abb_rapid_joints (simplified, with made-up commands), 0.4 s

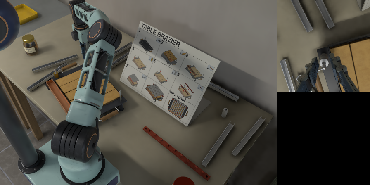R joints -26 63 54 61 -48 76 84, 438 496 104, 0 0 -100, -20 -98 0, 31. Torso joints 415. Base. Camera -159 -428 963, 51 47 -72, 68 -73 1
MoveAbsJ [-26.4,63.4,54.1,60.7,-48.0,76.2,84.3], v10, fine, tool0;
g_MoveTo 30.9;
Set_torso [415.4];
Set_base [0.0,0.0,0.0];

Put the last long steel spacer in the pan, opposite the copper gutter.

MoveAbsJ [-26.4,62.8,54.2,60.5,-47.7,76.8,84.1], v10, fine, tool0;
g_MoveTo 31.4;
Set_base [0.0,0.1,0.0];
